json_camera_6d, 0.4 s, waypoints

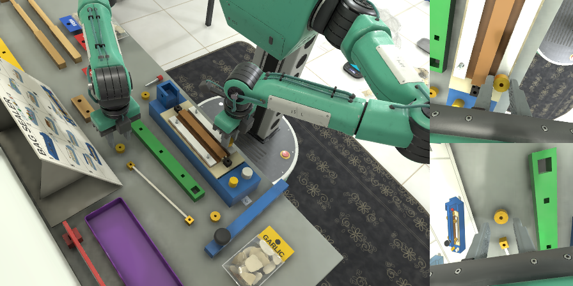R -255 -11 962, -13 58 80, 77 -45 46, 36. L 38 -10 955, -12 58 81, 64 -57 51, 25. Base. Camera 854, 13 -58 -80
{"right": {"position": [-0.255, -0.011, 0.962], "rotation": [-0.626, -0.677, 0.387, 0.768, -0.450, 0.456], "gripper": 0.036}, "left": {"position": [0.038, -0.010, 0.955], "rotation": [-0.755, -0.581, 0.305, 0.645, -0.571, 0.509], "gripper": 0.025}, "base": [0.000, 0.000, 0.000]}

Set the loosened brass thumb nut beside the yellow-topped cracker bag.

{"right": {"position": [-0.208, -0.022, 0.956], "rotation": [-0.626, -0.677, 0.387, 0.768, -0.450, 0.456], "gripper": 0.028}, "left": {"position": [0.048, -0.015, 0.934], "rotation": [-0.754, -0.582, 0.306, 0.646, -0.570, 0.508], "gripper": 0.000}, "base": [0.000, 0.000, 0.000]}
